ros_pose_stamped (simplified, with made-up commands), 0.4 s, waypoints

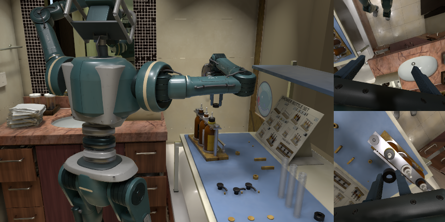R 474 -316 1119, 0 0 -100, -6 100 0, 30. L 346 231 1414, 0 0 -100, 0 100 0, 110. Base. Camera -816 -667 1462, 87 41 -28, 43 -90 0
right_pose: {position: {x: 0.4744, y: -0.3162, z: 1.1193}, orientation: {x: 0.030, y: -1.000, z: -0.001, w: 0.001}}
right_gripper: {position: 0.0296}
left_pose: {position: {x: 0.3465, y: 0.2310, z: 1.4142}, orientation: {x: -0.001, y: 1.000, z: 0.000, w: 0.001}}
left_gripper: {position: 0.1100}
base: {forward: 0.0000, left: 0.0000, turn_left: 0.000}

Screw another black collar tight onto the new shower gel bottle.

right_pose: {position: {x: 0.5035, y: -0.2604, z: 1.1154}, orientation: {x: 0.175, y: -0.985, z: 0.002, w: -0.001}}
right_gripper: {position: 0.0194}
left_pose: {position: {x: 0.3464, y: 0.2308, z: 1.4142}, orientation: {x: -0.001, y: 1.000, z: 0.000, w: 0.000}}
